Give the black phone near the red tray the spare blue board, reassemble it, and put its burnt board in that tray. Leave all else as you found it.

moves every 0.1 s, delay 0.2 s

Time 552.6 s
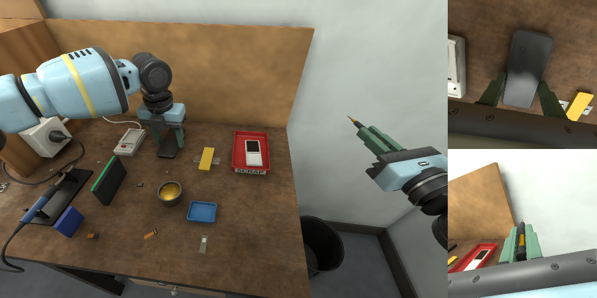C546 R577565332479499598598500521011e641558223 L461601356500600500599500487065e408540300 E508545

hold
L500498499
L500489500
L500477500
L500463500
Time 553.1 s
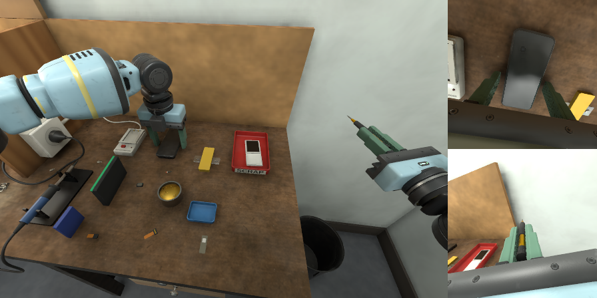C546 R577565332479499598598500521011e641558223 L461601355500600500599500487072e407539300 E508545

L501454499500500500494
L509453496500499500500e505476499
R498500500 L519456493500497500487e511476500
R489500499 L530463488500495500500e519481504
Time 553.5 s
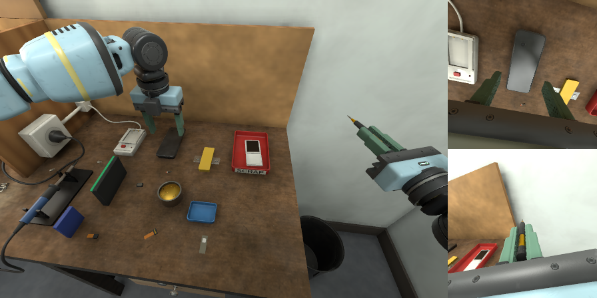C546 R577565332479499598598500521011e641558223 L462584355500600500599500487066e408531300 E508545

R477500498 L539471485500494500488e525483504
R465501498 L543478484500493500500
R457499498 L544480483499493500491
R453498497501500500500e481516536 L545483483499493500500
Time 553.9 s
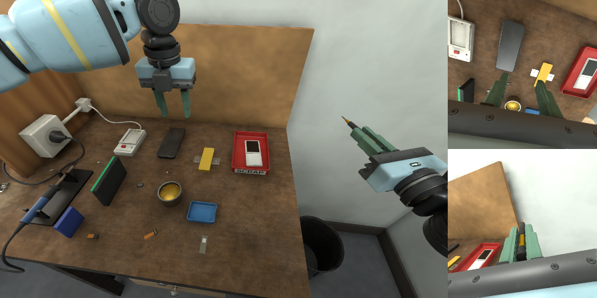C546 R570565331479499598598500521011e638561229 L476568350500600500600500495041e418523301 E508545

R452500497 L546487482500492500500
R452499497 L547490482500492500500
R452499496 L547494482500492500500
R453500496 L547497482500492500500e537494497
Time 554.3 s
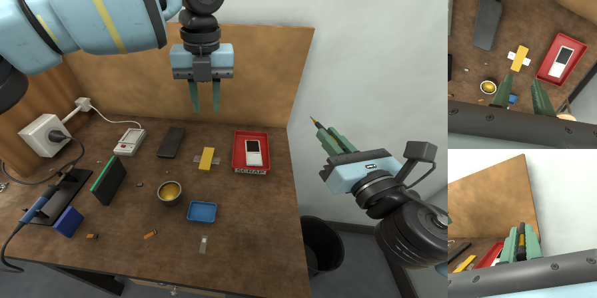C546 R549564330479498598598500521011e628570246 L497562342500600500600500507032e434519302 E508545

R455500497 L546499482500493500500e537495495
R462499498 L538500486500494499500e531496495
R471499498 L527501490500495499500e522498496
R484499499 L514507495e511503499
